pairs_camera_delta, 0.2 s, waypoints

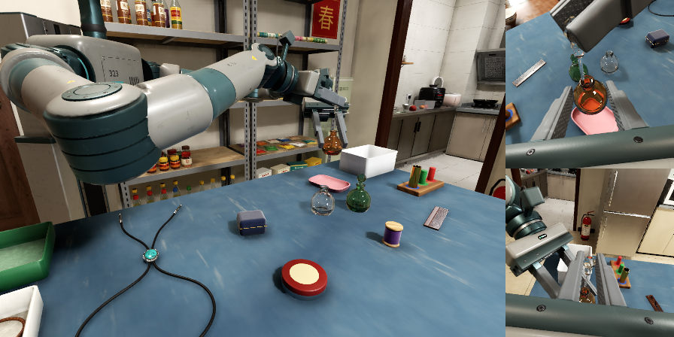R 219 -178 678, 82 13 55, 50 29 -82, 19. L 223 -72 716, 0 83 -56, -100 0 0, 53. Camera 299, 0 -94 -33

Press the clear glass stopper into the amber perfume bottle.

R: position x=+1 y=+6 z=+2 rotation rx=-1.6 ry=-1.2 rz=+3.3 grip=-9 | L: position x=+0 y=+0 z=+0 grip=-14
